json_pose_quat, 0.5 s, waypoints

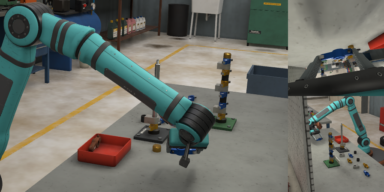R 650 338 69, -47 60 -64, -79 -62 0, 82. Camera 1331 -882 615, -55 79 -26, 81 58 5
{"arm": {"position": [0.650, 0.338, 0.069], "rotation": [0.184, -0.815, 0.397, 0.380], "gripper": 0.082}}

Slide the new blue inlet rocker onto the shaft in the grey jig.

{"arm": {"position": [0.577, 0.400, 0.181], "rotation": [0.289, -0.664, 0.617, 0.309], "gripper": 0.072}}
